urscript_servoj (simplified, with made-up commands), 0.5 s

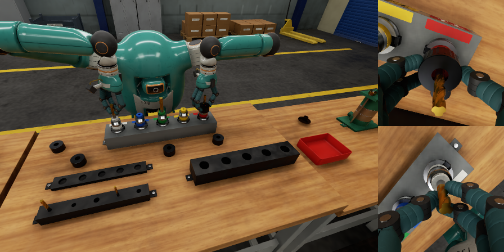R joints 134 75 -84 130 -62 90 37, 348 -164 151, -3 -8 -100, -70 -71 8, 0, tips 0 -8 146, 12 12 147, -12 2 144. L joints 112 82 -64 135 -69 92 -173, 351 190 124, 1 0 -100, -28 96 -1, 37, tips 0 28 144, 12 -27 146, -12 -26 146. Torso joints 408. Base. Camera 969 -61 549, -74 22 -63, 26 96 3
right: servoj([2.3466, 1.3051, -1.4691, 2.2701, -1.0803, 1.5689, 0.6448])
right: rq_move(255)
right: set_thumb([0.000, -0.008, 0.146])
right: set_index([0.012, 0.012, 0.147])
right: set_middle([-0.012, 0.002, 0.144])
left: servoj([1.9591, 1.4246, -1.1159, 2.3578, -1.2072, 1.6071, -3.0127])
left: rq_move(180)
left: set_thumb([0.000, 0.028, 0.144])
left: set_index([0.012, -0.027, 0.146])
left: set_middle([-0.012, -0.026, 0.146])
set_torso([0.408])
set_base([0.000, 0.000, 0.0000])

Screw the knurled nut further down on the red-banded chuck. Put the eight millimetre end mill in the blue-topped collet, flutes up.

right: servoj([2.3483, 1.3052, -1.4679, 2.2687, -1.0782, 1.5713, 0.6443])
right: rq_move(241)
right: set_thumb([0.000, -0.013, 0.145])
right: set_index([0.012, 0.018, 0.147])
right: set_middle([-0.012, 0.007, 0.144])
left: servoj([1.9659, 1.4226, -1.1254, 2.3586, -1.2093, 1.6049, -2.8022])
left: rq_move(162)
left: set_thumb([0.000, 0.033, 0.145])
left: set_index([0.012, -0.032, 0.146])
left: set_middle([-0.012, -0.031, 0.147])
